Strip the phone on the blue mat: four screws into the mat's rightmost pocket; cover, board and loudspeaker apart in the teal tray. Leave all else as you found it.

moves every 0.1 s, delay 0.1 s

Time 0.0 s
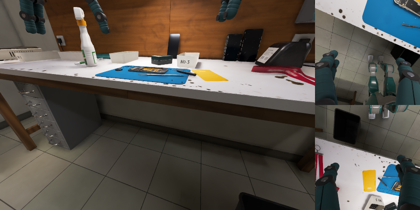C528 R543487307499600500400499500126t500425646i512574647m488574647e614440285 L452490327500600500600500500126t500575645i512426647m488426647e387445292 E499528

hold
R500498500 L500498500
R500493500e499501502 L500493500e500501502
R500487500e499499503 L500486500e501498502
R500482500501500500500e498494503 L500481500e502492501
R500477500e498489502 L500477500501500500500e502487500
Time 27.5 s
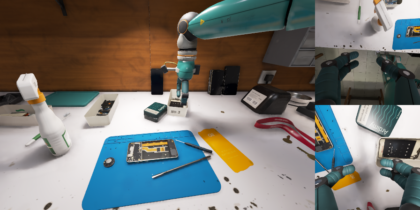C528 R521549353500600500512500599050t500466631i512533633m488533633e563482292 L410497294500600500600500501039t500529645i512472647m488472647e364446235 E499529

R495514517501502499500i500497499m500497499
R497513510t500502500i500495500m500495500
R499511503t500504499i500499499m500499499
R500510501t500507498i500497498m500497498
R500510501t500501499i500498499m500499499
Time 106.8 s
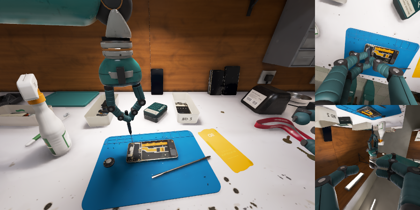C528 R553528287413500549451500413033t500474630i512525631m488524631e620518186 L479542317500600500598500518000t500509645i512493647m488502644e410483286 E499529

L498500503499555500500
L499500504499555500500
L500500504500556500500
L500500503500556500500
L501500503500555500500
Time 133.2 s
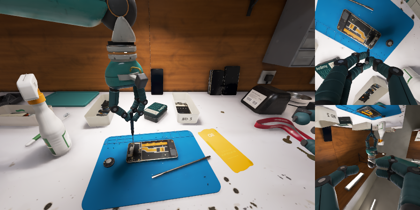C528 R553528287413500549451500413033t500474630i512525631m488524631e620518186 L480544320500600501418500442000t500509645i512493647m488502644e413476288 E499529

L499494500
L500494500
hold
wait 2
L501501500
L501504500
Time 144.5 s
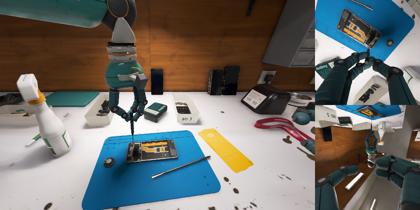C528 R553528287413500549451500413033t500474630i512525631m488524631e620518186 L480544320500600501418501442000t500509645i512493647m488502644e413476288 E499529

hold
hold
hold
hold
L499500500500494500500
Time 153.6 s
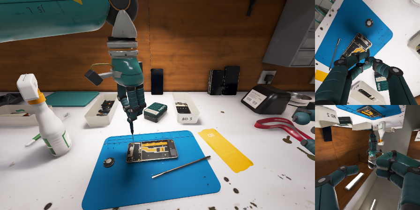C528 R553528287413500549451500413033t500474630i512525631m488524631e620518186 L482542318501600500439500579000t500509645i512493647m488502644e414492285 E499529

L498500498499556500500
L497500499499556500500
L497500498500555500500
L497500498500555500500
L497500499500556500500
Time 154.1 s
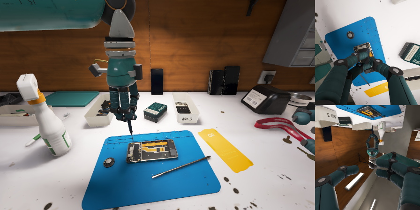C528 R553528287413500549451500413033t500474630i512525631m488524631e620518186 L480542317501600500537500593000t500509645i512493647m488502644e412487286 E499529

L497500501500556500500
L497500501500555500500
L497500501500555500500
L497499502500556500500
L497500503500556500500
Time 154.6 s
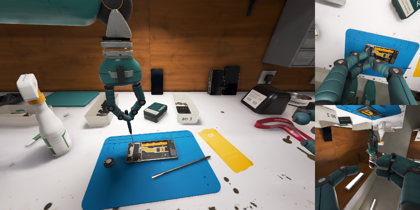C528 R553528287413500549451500413033t500474630i512525631m488524631e620518186 L479542317500600500599500515000t500509645i512493647m488502644e410483286 E499529

L498500503500555500500
L499500503500555500500
L500500504500556500500
L501500505499556500500
L501500504499555500500
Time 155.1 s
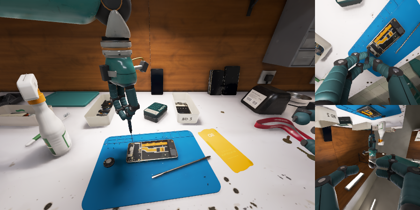C528 R553528287413500549451500413033t500474630i512525631m488524631e620518186 L478542319500600500563500422000t500509645i512493647m488502644e410479287 E499529

L502500503500555500500
L502500502500556500500
L503500501500556500500
L503500501500556500500
L504500501500556500500
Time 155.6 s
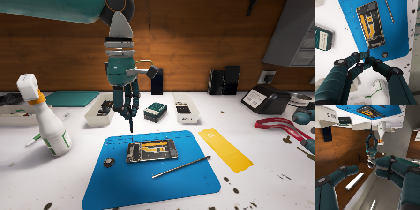C528 R553528287413500549451500413033t500474630i512525631m488524631e620518186 L479542321500600500465500406000t500509645i512493647m488502644e412477288 E499529

L503500501499552500500
L502500501499532500500
L501499500500511500500
hold
L499500500500500500500
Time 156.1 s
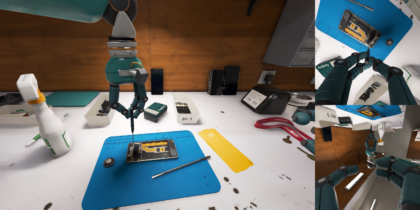C528 R553528287413500549451500413033t500474630i512525631m488524631e620518186 L481542321500600500418500442000t500509645i512493647m488502644e413475288 E499529

hold
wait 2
L500501499
L501502499
L501503499
L500503499
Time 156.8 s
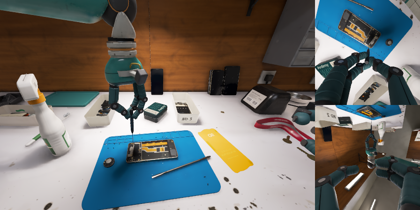C528 R553528287413500549451500413033t500474630i512525631m488524631e620518186 L480543321500600500418500442000t500509645i512493647m488502644e413475288 E499529

L500503499
hold
L500502500
L500503500
hold
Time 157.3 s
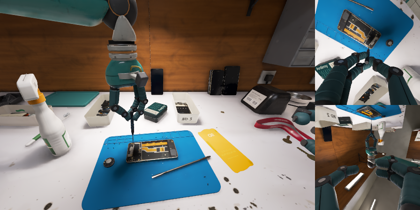C528 R553528287413500549451500413033t500474630i512525631m488524631e620518186 L480544321500600500418500442000t500509645i512493647m488502644e413476288 E499529

L500500500
hold
hold
hold
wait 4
L500498500
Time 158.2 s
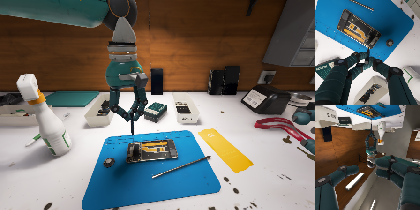C528 R553528287413500549451500413033t500474630i512525631m488524631e620518186 L480544320500600500418500442000t500509645i512493647m488502644e413476288 E499529

hold
L500500500
L500502500
L500503500
L500503500
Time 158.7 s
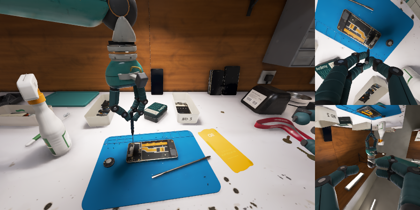C528 R553528287413500549451500413033t500474630i512525631m488524631e620518186 L480544320500600500418500442000t500509645i512493647m488502644e413476288 E499529

L500500500
hold
hold
hold
hold
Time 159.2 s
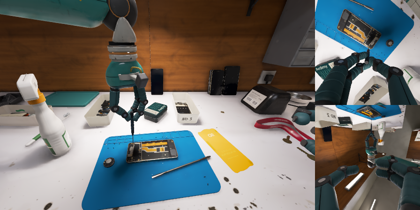C528 R553528287413500549451500413033t500474630i512525631m488524631e620518186 L481544321500600500418500442000t500509645i512493647m488502644e413476288 E499529

hold
hold
L500499500
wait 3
L500501500
L500502500
L500503499
